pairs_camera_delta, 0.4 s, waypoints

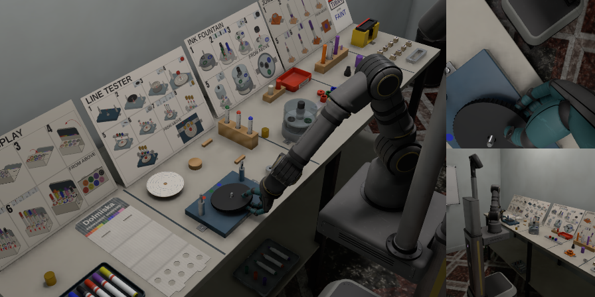R 66 145 1472, -75 4 66, 38 85 38, 17, tips 14 26 103, 19 57 105, 5 56 105. Base. Camera 1920, -1 -78 -62

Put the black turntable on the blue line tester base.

position x=+9 y=+5 z=-4 rotation rx=-3.7 ry=+2.7 rz=-3.4 grip=+13 thumb thumb_x=-1 thumb_y=-7 thumb_z=+1 index index_x=+0 index_y=+3 index_z=+0 middle middle_x=+0 middle_y=+8 middle_z=+0
